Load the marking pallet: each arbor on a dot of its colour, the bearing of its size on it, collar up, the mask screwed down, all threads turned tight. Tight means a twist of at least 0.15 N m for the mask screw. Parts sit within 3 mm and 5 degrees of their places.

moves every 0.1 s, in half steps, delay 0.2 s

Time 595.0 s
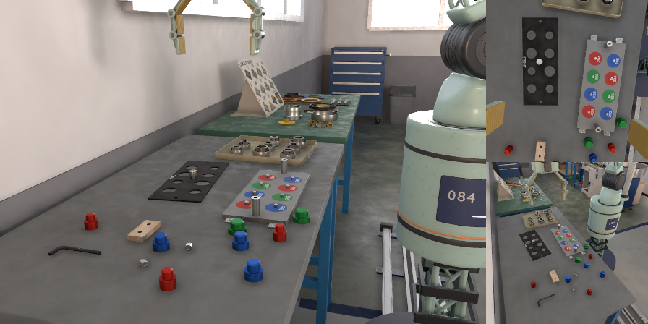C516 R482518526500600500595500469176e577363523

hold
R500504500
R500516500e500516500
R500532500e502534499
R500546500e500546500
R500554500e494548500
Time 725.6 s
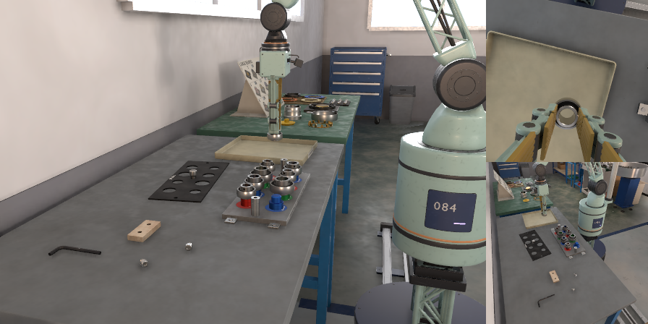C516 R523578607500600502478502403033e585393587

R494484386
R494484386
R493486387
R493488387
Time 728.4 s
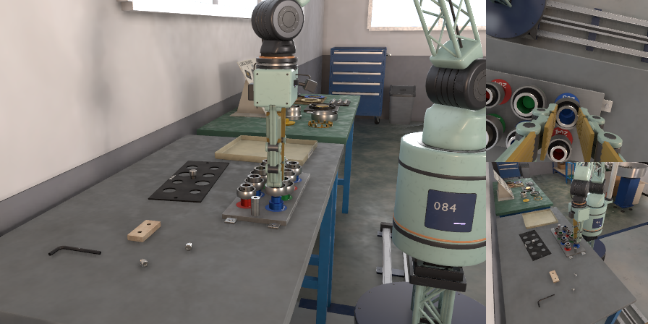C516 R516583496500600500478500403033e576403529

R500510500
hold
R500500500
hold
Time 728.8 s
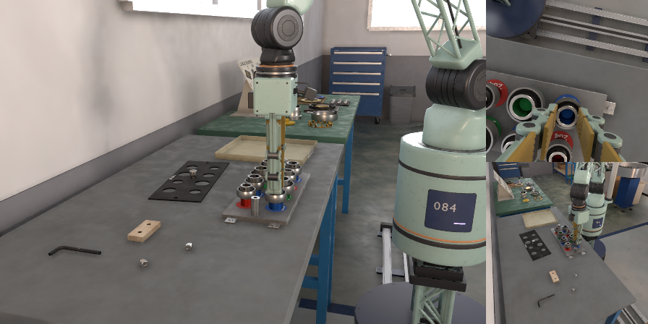C516 R516587496500600500478500403033e573405528

hold
R500502500500500500510
hold
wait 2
R497490503
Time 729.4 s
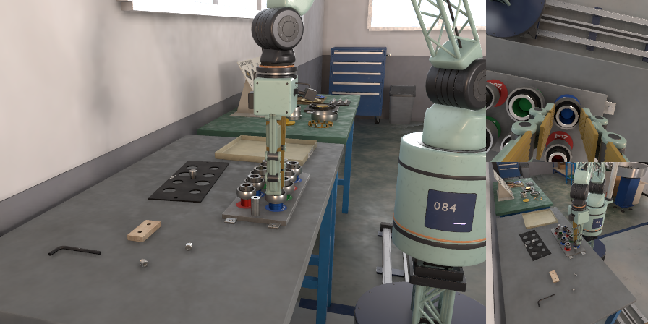C516 R516588496500600500478500403043e573405528

R494472508
R478462524
R455468549
R435482569
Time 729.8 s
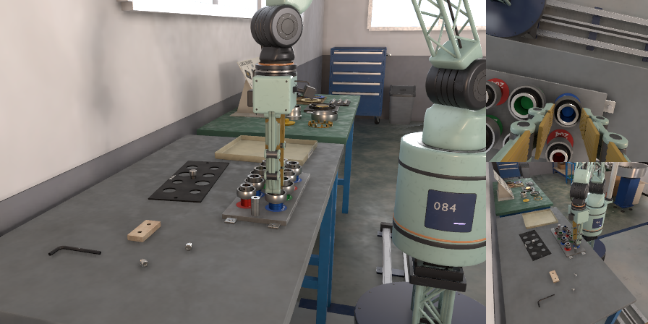C516 R516585497500600500478500402043e575404529

R427492578500498500500
R426500582
R424506584
R424508584503498500500
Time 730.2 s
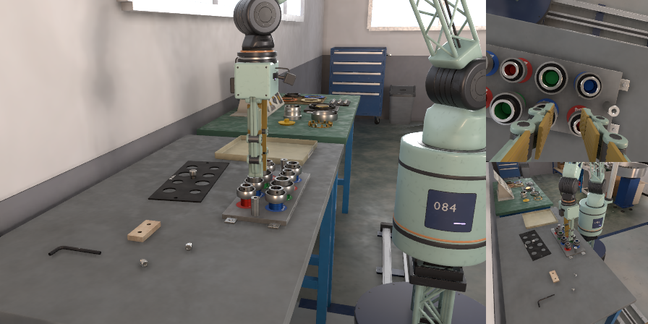C516 R504580509501600499478499402043e571403538

R426510582
R423514582503498503500
R424516581
R426518582
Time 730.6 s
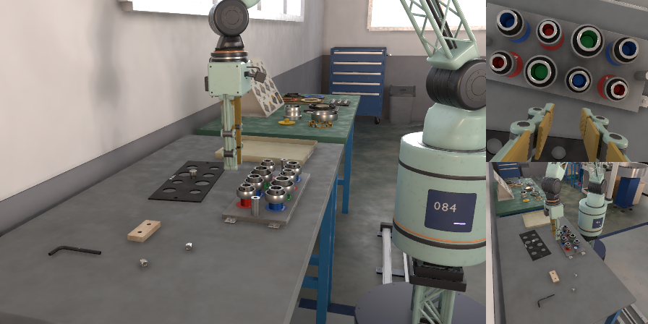C516 R489582527502600499480499402043e562407547

R424522581504498505500
R429524580
R432526574503498503500
R443526562
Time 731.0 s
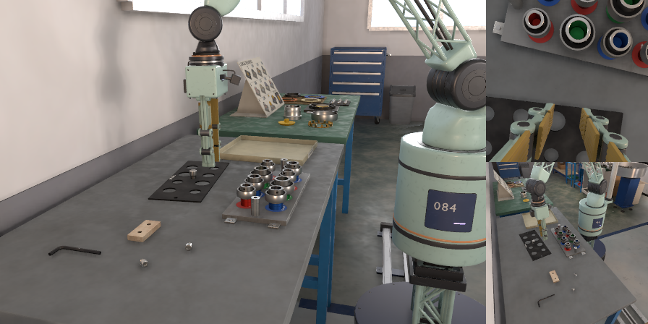C516 R474585543501600498481499402043e551413556

R457524545
R477518525
hold
R498504501
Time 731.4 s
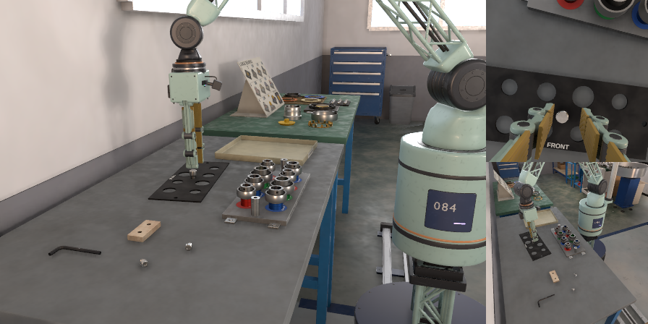C516 R462590556502600498482499402043e542421563

hold
hold
R502514499
R502528499
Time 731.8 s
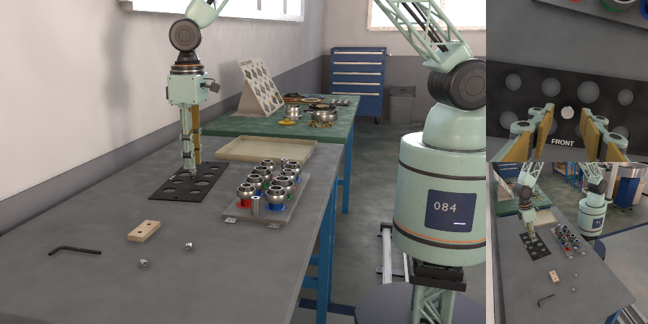C516 R461591558500600499482499402043e541421563

R499536498
R499528498
R500516500
hold
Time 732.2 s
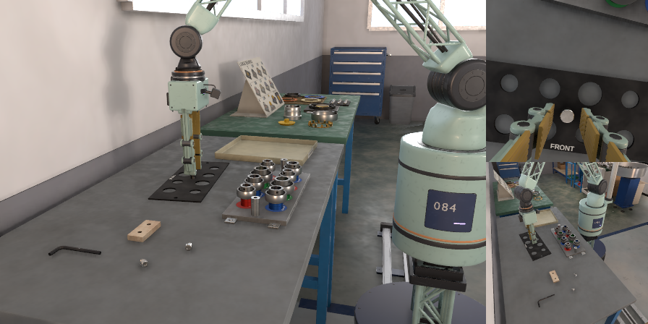C516 R461596558500600500482500402043e539423563

hold
hold
R500500500500500500460
R500500500500500500460
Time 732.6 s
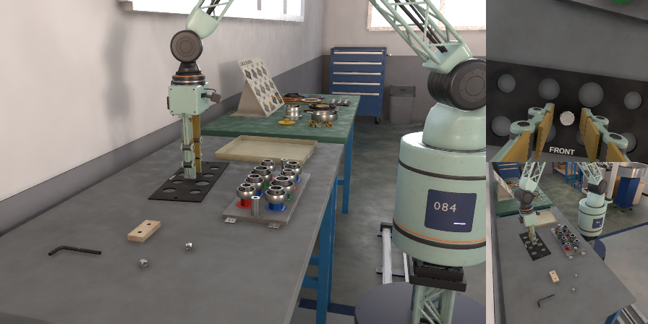C516 R461598558500600500482500402043e538424563

R500500500500500500460
R500500500500500500460
hold
hold
R500496500
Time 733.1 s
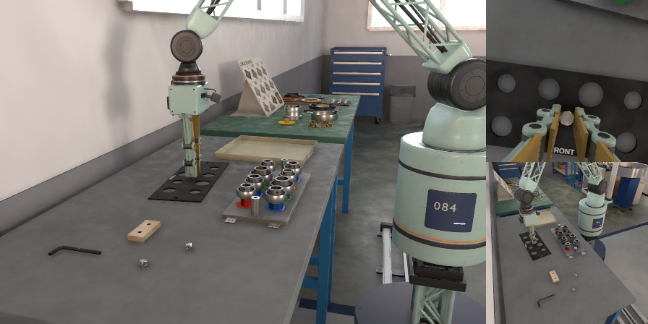C516 R461598558500600500482500402021e538424563

R502476499500498500500
R503450497500494500500
R510430494500484500500
R515426490500474500500
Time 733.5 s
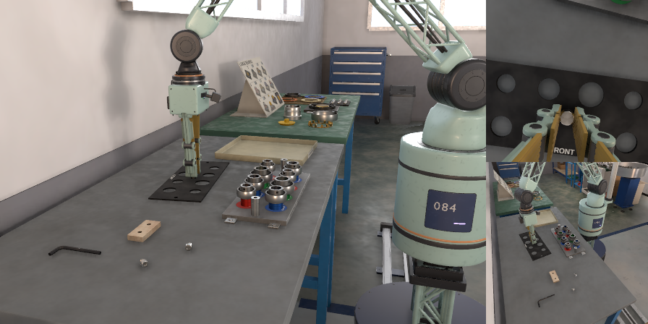C516 R461596558500600500483500402021e541422563

R521440487500466500500
R522454486500464500500
R524470485502464499500
R525474486500464497500
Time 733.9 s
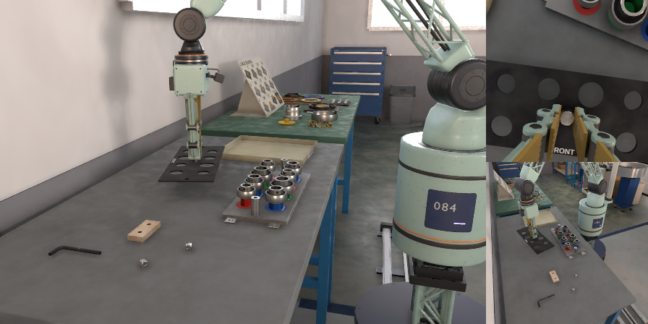C516 R464583556500600500500500400021e548416562

R522478486499464498500
R522480486499464498500
R524484485500464500500
R524486485502464499500
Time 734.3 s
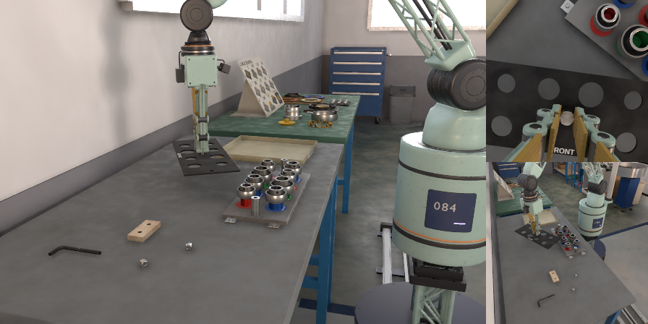C516 R469578553500600500527500404021e553411561

R524486485500466500500
R522488486499466498500
R525490486499464498500
R522490486499464498500
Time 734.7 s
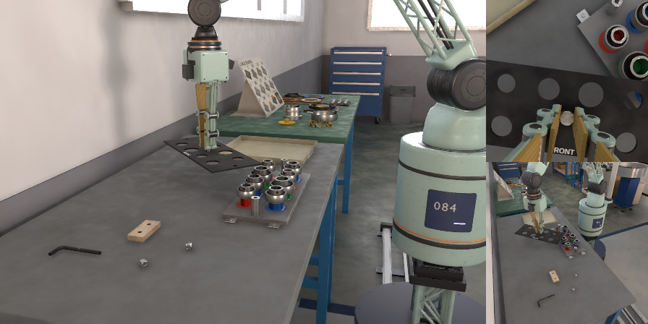C516 R473575550499600500551501414021e558408559

R524490485502464499500
R524492485502464499500
R525494486499464498500
R524494488499464498500
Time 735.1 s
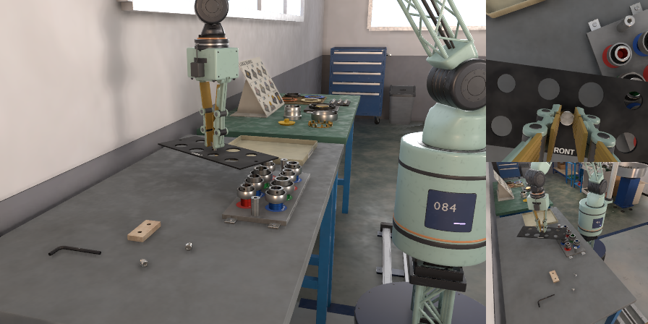C516 R478574547500600500572500431021e561406558

R524494488499464498500
R524496485500466500500
R524496485500464500500
R524496485499464498500
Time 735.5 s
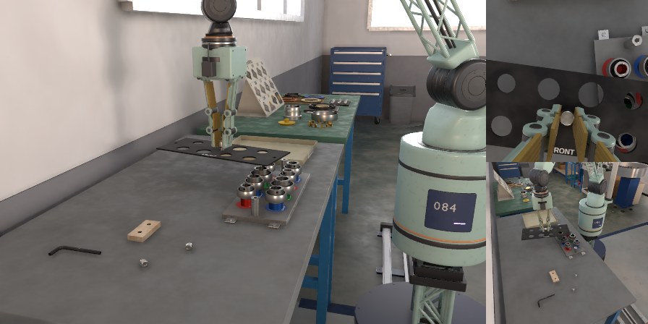C516 R483573544500600500588500453021e565404557

R525496486500464497500
R522498486499466498500
R522498486499464498500
R522498486500464500500
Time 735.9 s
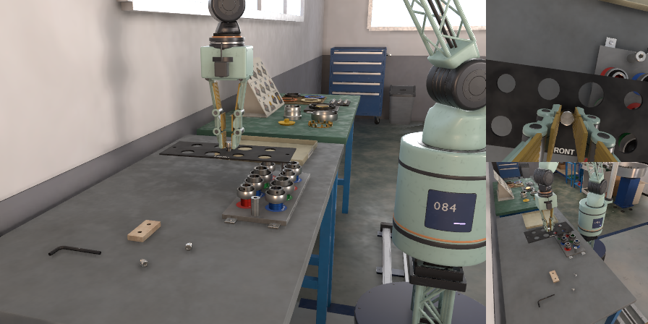C516 R488573541500600500598500478021e568402555

R524498485500464500500
R524498485500464500500
R525500486499464498500
R525500486500464497500
